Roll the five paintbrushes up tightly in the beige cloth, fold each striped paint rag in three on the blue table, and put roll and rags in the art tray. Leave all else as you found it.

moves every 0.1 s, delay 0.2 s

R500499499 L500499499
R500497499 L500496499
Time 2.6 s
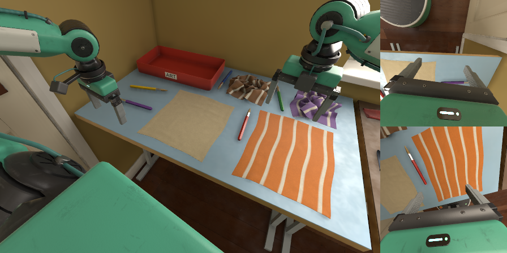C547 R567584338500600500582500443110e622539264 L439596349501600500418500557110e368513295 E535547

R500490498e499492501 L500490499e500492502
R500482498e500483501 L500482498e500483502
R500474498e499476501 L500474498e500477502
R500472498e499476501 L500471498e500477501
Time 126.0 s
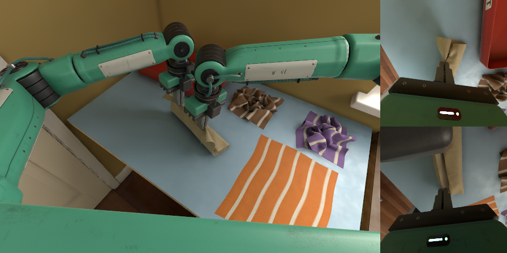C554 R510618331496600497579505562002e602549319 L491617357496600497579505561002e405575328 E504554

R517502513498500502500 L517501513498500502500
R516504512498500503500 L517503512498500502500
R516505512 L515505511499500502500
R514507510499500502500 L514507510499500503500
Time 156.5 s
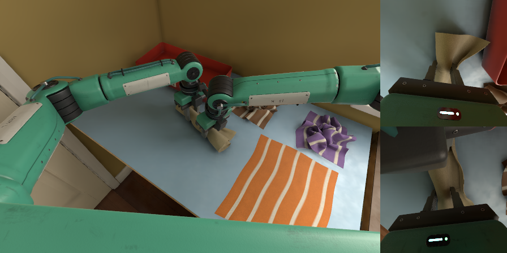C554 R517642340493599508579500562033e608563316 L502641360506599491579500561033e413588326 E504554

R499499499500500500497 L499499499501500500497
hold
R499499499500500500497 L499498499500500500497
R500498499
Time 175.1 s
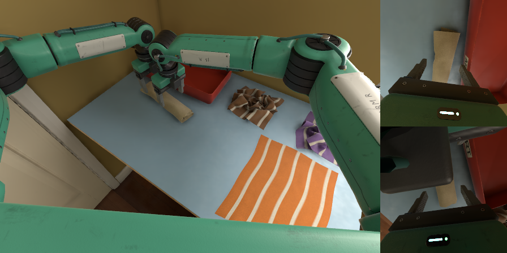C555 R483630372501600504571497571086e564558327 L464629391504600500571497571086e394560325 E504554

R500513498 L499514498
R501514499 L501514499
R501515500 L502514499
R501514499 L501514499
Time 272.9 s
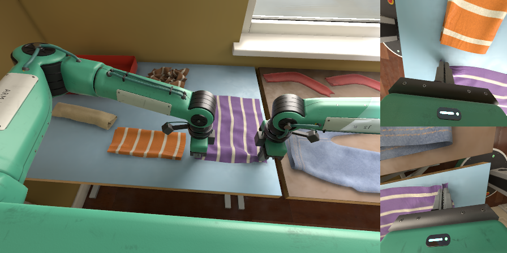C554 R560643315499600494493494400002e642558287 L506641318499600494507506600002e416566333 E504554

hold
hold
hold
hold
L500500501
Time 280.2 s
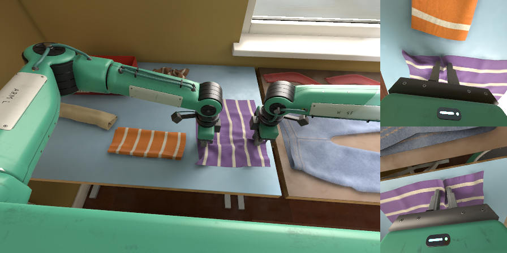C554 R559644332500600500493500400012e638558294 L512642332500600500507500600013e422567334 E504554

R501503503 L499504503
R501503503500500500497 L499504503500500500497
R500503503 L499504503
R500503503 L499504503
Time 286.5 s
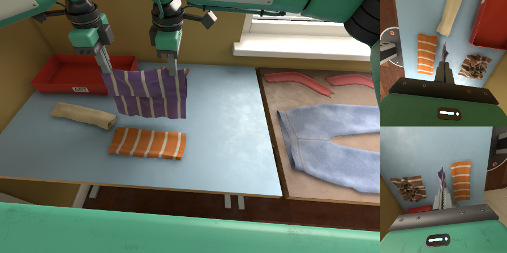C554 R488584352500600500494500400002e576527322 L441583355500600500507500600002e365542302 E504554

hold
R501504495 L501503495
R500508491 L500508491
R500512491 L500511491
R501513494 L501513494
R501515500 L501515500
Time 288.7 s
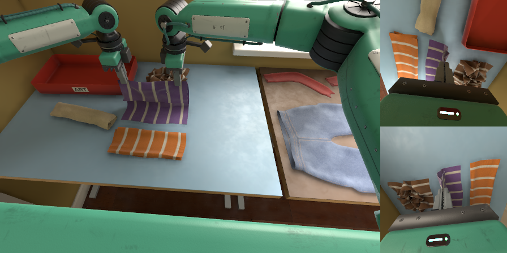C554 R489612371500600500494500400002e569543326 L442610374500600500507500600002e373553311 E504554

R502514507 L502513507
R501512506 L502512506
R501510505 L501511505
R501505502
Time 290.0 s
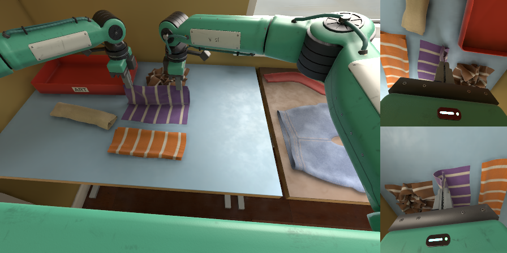C554 R490620375500600500493500400002e567549326 L442619379500600500507500600002e376556313 E504554

R500504484505500500500 L499505485505500500500
R500506485506500499500 L499507484506500499500
R500508485506500499500 L499508484506500499500
R500510485507500500500 L500509485507500499500
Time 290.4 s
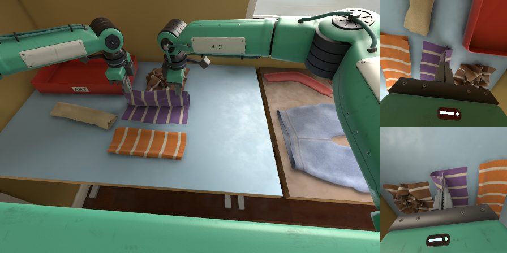C554 R490622370500600507494507400002e570547326 L442621373500600507507493600002e372555310 E504554

R500511485508500500500 L500510486508500500500
R500512485508500500500 L500511486508500500500
R500513485508500499500 L500512485508500499500
R501513486509500499500 L500513486508500499500
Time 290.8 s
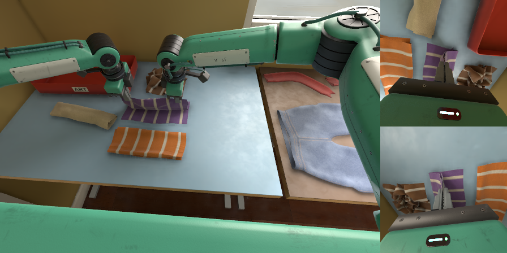C554 R489627364501599517494517402002e573546326 L441625368501598518507482598002e366558305 E504554

R500513488509500500500 L500513487509500499500
R500513489508500500500 L500513490508500500500
R501514490507500499500e494502501 L501514491507500500500
R500514492506500499500e493503501 L500514492506500500500
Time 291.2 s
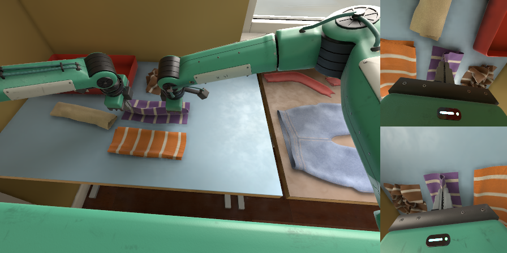C554 R489632359502596529494529405002e573546326 L441631362502596529506471595002e362561300 E504554

R500514494506500500500e494506501 L500514493506500499500
R500514494505500500500e495508501 L500513495506500499500
R501511495504500500510 L501510496504500500510
R501506496500500500507 L500506496500500501507
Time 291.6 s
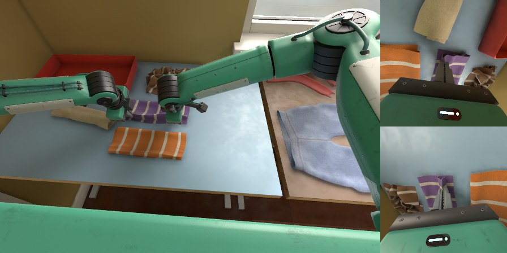C554 R489639356503593538494538408002e571548326 L441638360503593537506463593002e360564297 E504554

R501501497495500501506 L501502496495500501506
R500498497490501501500 L501498496490500501500
R501498496487500501510 L500497496487500501512
R500498492485500501500 L500497493485500501500
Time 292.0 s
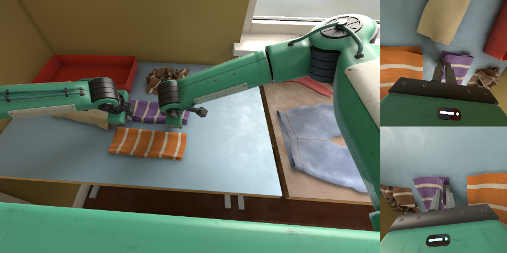C554 R489642355502594535494535407018e571550327 L441641358502594535506465593018e360566297 E504554

R500498489484500501500 L500498490484500501500
R499498487484500501500 L500498487484500501500
R500497486486500501506 L500496486486500501506
R500491488490500501500 L500490489489500501500e503493505
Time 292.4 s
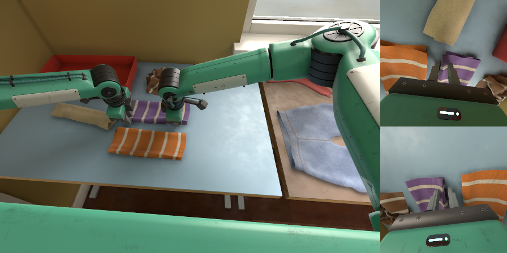C554 R488641352501599514493514401022e572552326 L441640355501599514507486599022e363564300 E504554

R501485492493500501500 L500485492493500501500
R501487496 L501488495
L501494498
R500499499
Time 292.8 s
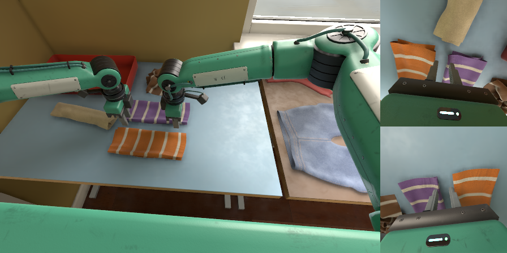C554 R488637348500600500493500400028e574553326 L440636351500600500507500600028e364561302 E504554

hold
hold
hold
R501494504500500500508 L502494504500500500508
R501489510 L502489509
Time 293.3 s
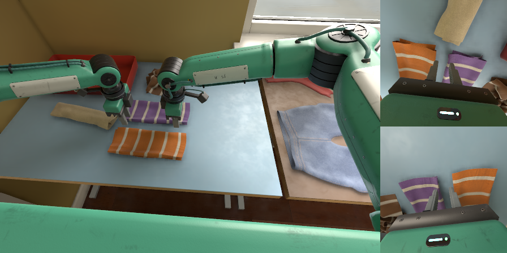C554 R488637348500600500493500400028e574553326 L440636352500600500507500600028e364561302 E504554

R501485515 L503485514
R501484517 L503484516
R501483520 L503483520
R501484523 L504484522
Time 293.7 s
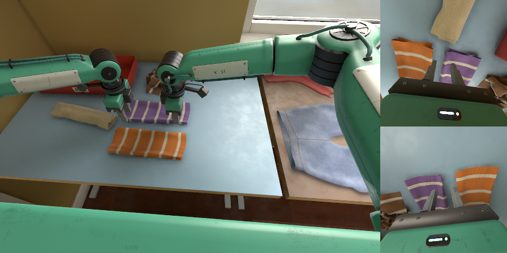C554 R488633353500600500493500400036e573551326 L441631356500600500507500600036e366559304 E504554

R501487527 L505487526
R501490529 L504489529e516496515
R501494531 L505492531e518497516
R502496533 L505495532e520498517
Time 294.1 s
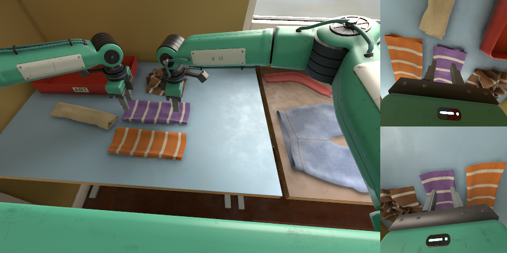C554 R488628362500600500493500400036e571550326 L442626365500600500507500600036e369558308 E504554

R502499533 L506498531e520500516
R501501532e478508501 L505498531
R501503530e477508500 L505499530
R501504528 L505499528
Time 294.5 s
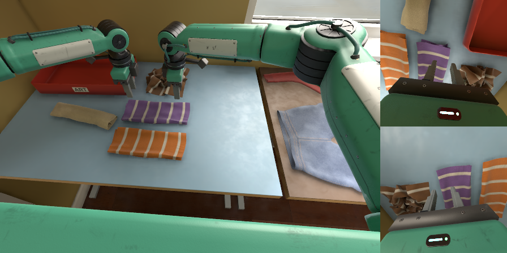C554 R489626376500600499493499400036e565551327 L444624378500600499507501600036e377556314 E504554

R501507525 L505502525
R502505523 L505500524
R502504519 L505500520
R501503516 L504500516
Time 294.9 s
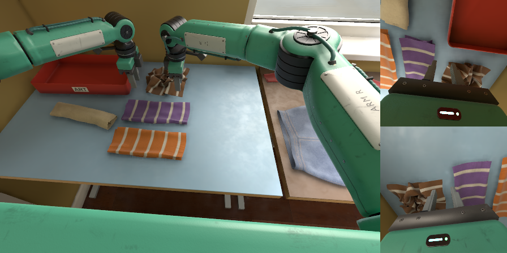C555 R489628388500600499493499400036e556555326 L446624390500600499507501600036e385557320 E504554

R501501509 L502500509
R501500502 L501499502
hold
hold
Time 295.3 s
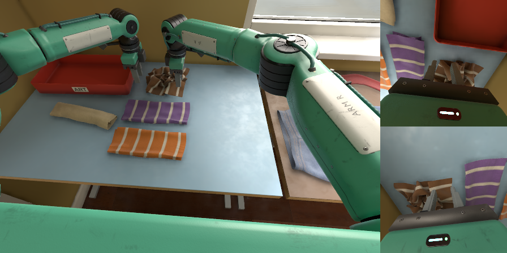C555 R489630395500600499493499400036e549558325 L447625397500600499507501600036e391558323 E504554

R500503499
R499508499
R498513498
R499515498
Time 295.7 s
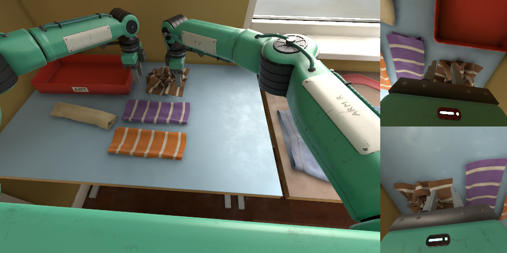C554 R489631395500600500493500400036e549558326 L447625397500600500507500600036e391558323 E504554

R500515498
R501515498
R500514498
R500511499
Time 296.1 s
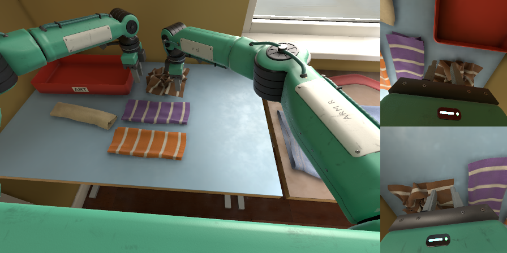C555 R488637395500600499493499400036e547562325 L447625397500600500507500600036e391558323 E504554

R501507499
R501505498
R502504498
R501504498
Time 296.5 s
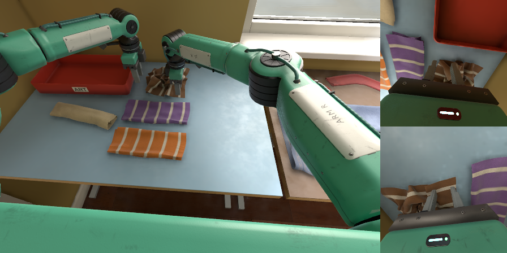C555 R488642395500600499493499400036e545565324 L447625397500600500507500600036e391558323 E504554

hold
hold
hold
R501503497500500501494
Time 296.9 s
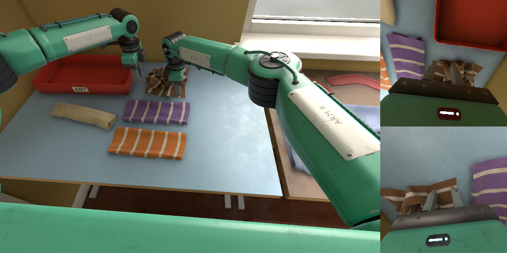C554 R488644395501600500493500400036e545566325 L447625397500600500507500600036e391558323 E504554

R501503496
R501503495499500500494
R501503495
R500503494499500500494
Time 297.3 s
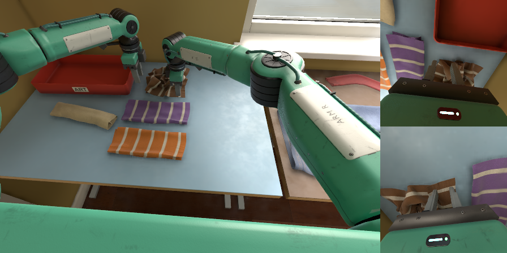C554 R488644395500600501493501400025e546566325 L447625397500600500507500600036e391558323 E504554

R501503494
R501503494499500501494
R501503494
R500503494499500501496
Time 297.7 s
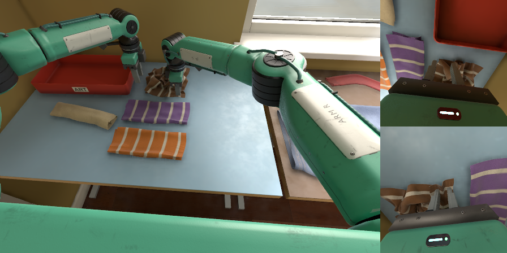C554 R488644394501600501493501400014e547566325 L447625397500600500507500600036e391558323 E504554

R500503494
R501503494499500500497
R501503494
R500503494499500500497
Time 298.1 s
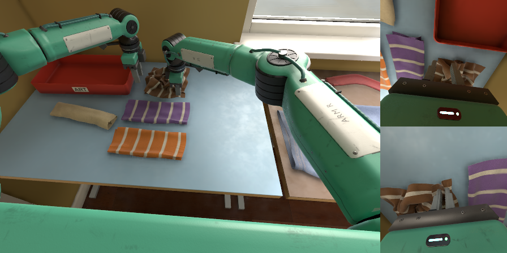C554 R488643393500600501493501400003e549565325 L447625397500600500507500600036e391558323 E504554

R500503495
hold
R501503496499500500504
hold
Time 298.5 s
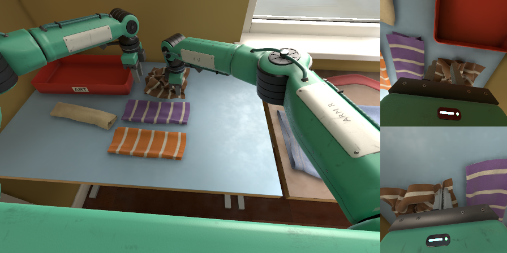C554 R488643391500600501493501400002e550565325 L447625397500600500507500600036e391558323 E504554

R501503497
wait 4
R503500497
R505496497
R508492498
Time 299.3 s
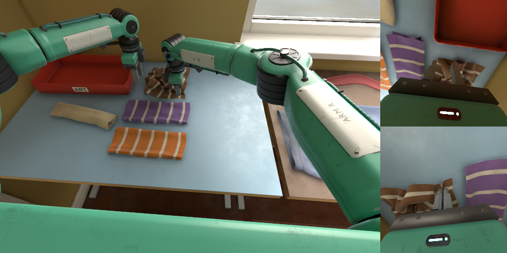C554 R488643391501600500494501400002e550565325 L447625397500600500507500600036e391558323 E504554

R509489498
R510488498 L502499499
R511488498 L504500499
R514490498 L505501499
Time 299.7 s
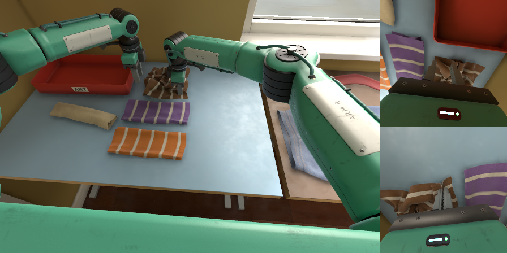C555 R491641390500600500494500400002e555562326 L447625397500600500507500600036e391558323 E504554

R515491498 L506501499
R517493499 L507501499
R517494499 L508501499
R519497499 L507501499
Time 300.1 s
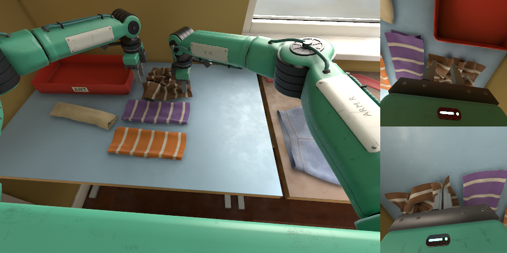C555 R496637390500600500494500400002e561559326 L449626397500600500507500600036e392559324 E504554

R519498499 L507501500
R520499500 L507501500
R519500500 L508501499
R518500500 L507501499
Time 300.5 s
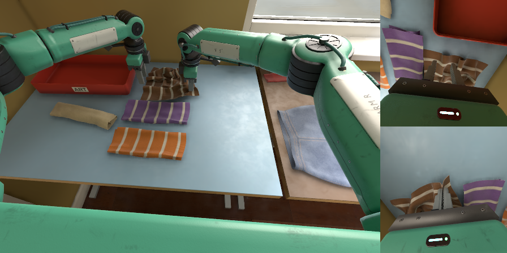C555 R502636390500600500493500400002e566558326 L451626397500600500507500600036e394559324 E504554

R516500499 L506501499
R514500499 L505501499
R512500499 L505501499
R507500499
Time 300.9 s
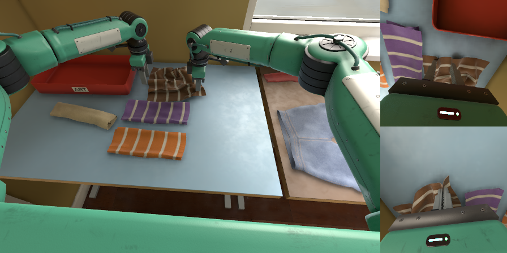C555 R509636391500600500493500400002e572558326 L454627398500600500507500600036e395560325 E504554

hold
R501499499
hold
L501499499500500500494
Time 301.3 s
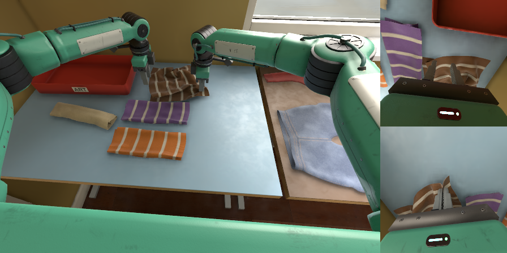C555 R512637391500600500494500400002e575558326 L455628398500600500507500600036e396560326 E504554

L503504499
L505509500500500500494
L506514501
L506515502500500500494e512508504
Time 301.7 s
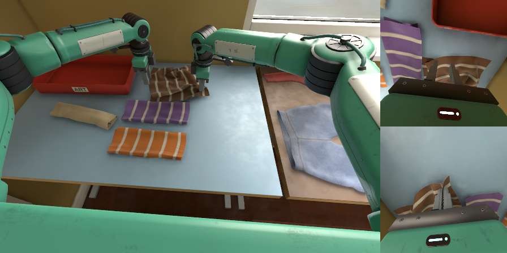C554 R512637391500600500493500400002e575558326 L455629398500600500507500600024e397561326 E504554

L506517502e512507504
L505517502501500500494
L504516502
L503511502500500500496
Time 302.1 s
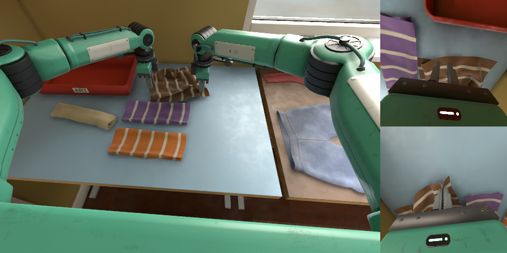C554 R512637391500600500493500400002e575558326 L457637399500600499506501600012e400564327 E504554

L502508500
L501505499500500500497
L501503499
L500502500
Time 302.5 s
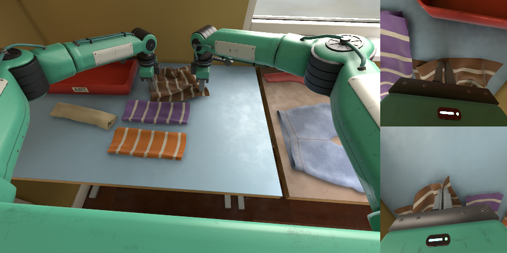C555 R512637391500600500493500400002e575558326 L458642400500600499507501600000e402567328 E504554

L500502503
L500502506
L499502507
L499502508
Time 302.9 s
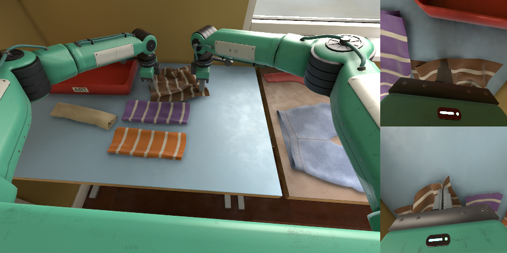C554 R512637391500600500493500400002e575558326 L458642402500600500507500600000e404567328 E504554

L499502508
L499502508
L499502507
L499502507
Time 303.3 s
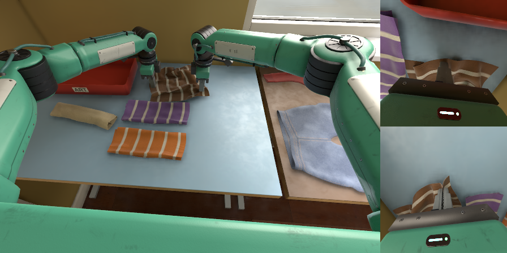C554 R512637391500600500493500400002e575558326 L458642405500600500507500600000e406568329 E504554

L499502508
L499501507
L499497504
L499492501
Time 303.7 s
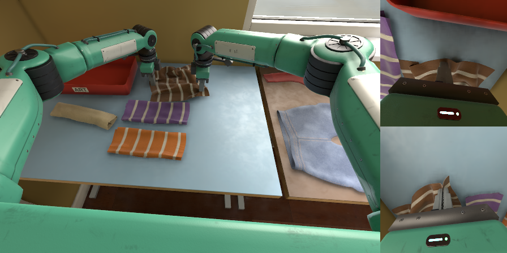C554 R512637391500600500493500400002e575558326 L457642408500600500506500600000e409568330 E504554

L500486498
L500482494
L501481489e492489498
L501483485
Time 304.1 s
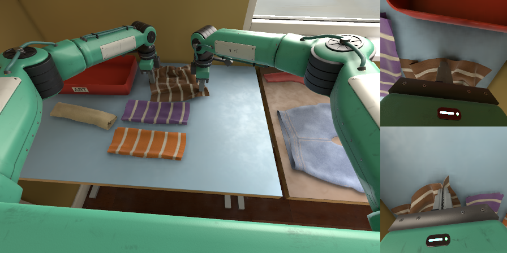C555 R512637391500600500493500400002e575558326 L457639408500600500507500600000e409567330 E504554

L501486483
L502490480
L502493480
L502495481
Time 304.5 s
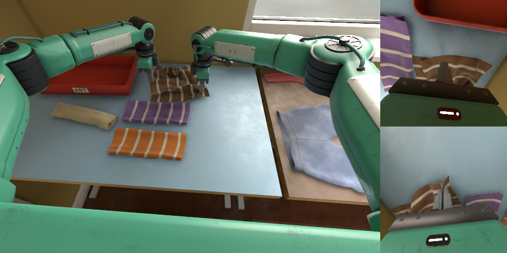C555 R512637391500600500493500400002e575559326 L457633403500600500507500600000e403563328 E504554

L502497483
L502498486
L501498491
hold
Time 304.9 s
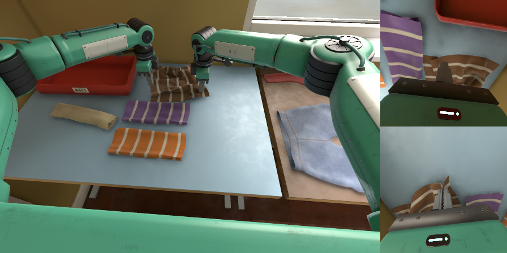C555 R512637391500600500493500400002e575559326 L458632396500600500507500600000e398562326 E504554

hold
hold
L502499495
L502500491501500500500
L503500487e494498497
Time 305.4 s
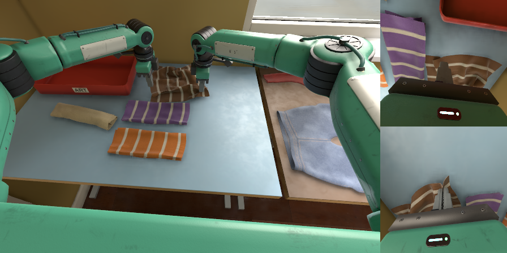C555 R512637391500600500493500400002e575559326 L458631394500600500507500600000e396562325 E504554

L503501485502500500500
L505502484503500500500
L505504483503500500500
L504508483504500500500
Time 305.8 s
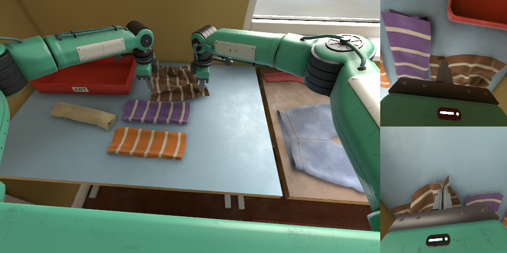C555 R512637391501600500494500400002e575558326 L459631390500600501507499600000e393561324 E504554

L504510486504500500500
L503512490503500500500
L503512495502500500500
L502512498
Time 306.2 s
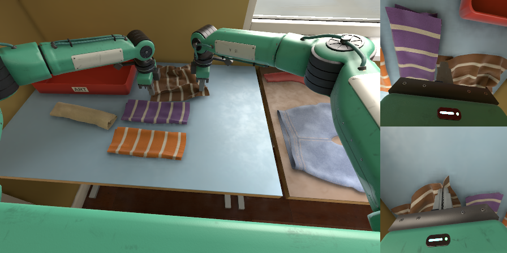C554 R513636391500600500493500400002e575558326 L461634384500600507507493600000e389562322 E504554

L501510500
L500507500
L500505500
L501504500
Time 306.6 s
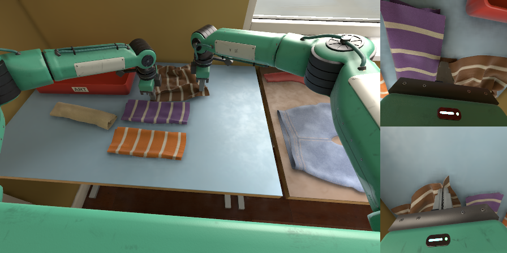C555 R513636391500600500493500400002e575558326 L461640383500600508507492599000e389565322 E504554

L501504500500500500509
L501502501
L500502502500500500514
L500502503
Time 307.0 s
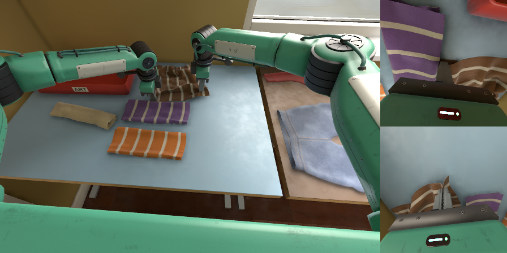C554 R512636391500600500493500400002e575558326 L461641383500600509507491599000e390566322 E504554

L500502503500500500507
L500502504
L500502503500500500507e506500503
L500502503
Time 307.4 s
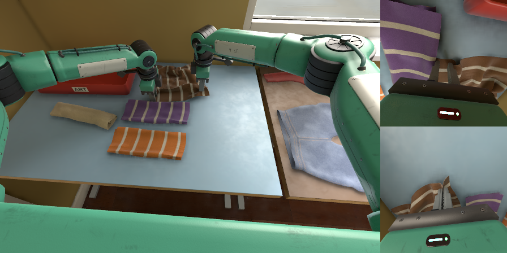C554 R512636391500600500493500400002e575558326 L461641385501600508507492599021e391566323 E504554

L501502503501500500507
L501502504
L501502504501500500507
L500502504
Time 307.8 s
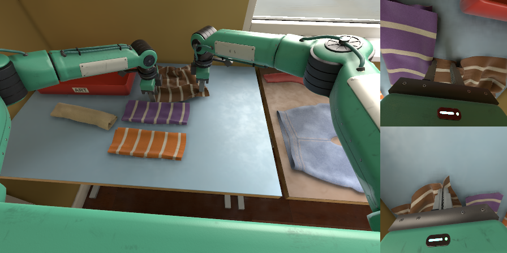C554 R512637391500600500493500400002e575559326 L461642387501600508507492599035e392566323 E504554

L500502503
hold
hold
hold
